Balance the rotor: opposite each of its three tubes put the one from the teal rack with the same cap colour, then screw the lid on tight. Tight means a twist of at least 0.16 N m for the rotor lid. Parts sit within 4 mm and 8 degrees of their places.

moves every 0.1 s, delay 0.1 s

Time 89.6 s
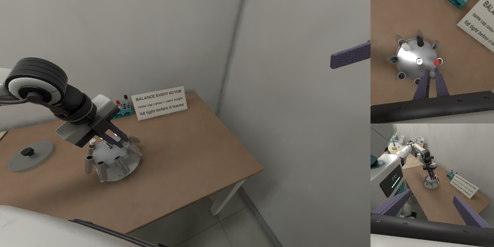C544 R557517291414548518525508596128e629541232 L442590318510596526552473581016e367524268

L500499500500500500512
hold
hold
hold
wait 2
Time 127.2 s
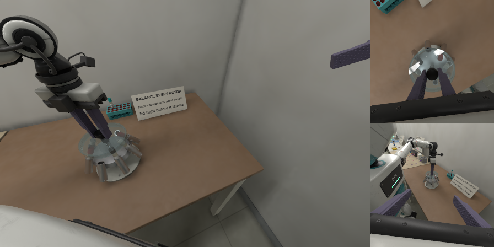C544 R557517291414548518525508596128e629541232 L429579316501600500600499493034e369517269

hold
hold
hold
hold
L500500500500477500500
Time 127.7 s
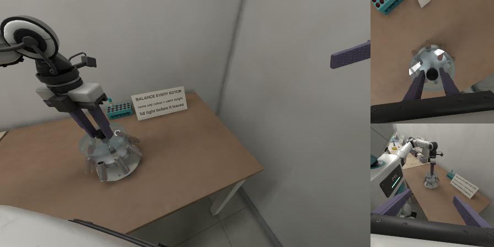C544 R557517291414548518525508596128e629541232 L429579316500600500600500492044e370517270

L500500500500454500500
L500500500500447500500
L500500500501446500500e500499499
L500500500501446500500
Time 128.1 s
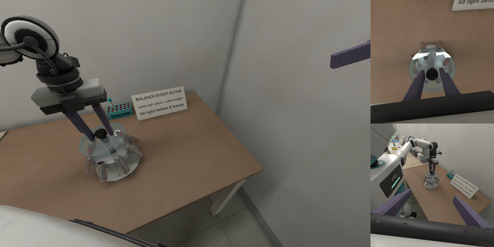C544 R557517291414548518525508596128e629541232 L429579316500600500584500555044e370515269

L500500500500447500500
L500500500500447500500
L500500500500446500500
L500500500501446499500
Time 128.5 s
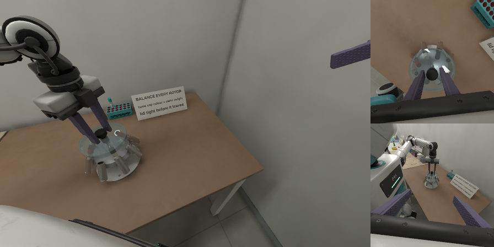C544 R557517291414548518525508596128e629541232 L429579316499600500516500599044e371512269

L500500500501447499500e501497498
L500500500500447500500
L500500500500446500500
L500500500500446500500e503492498
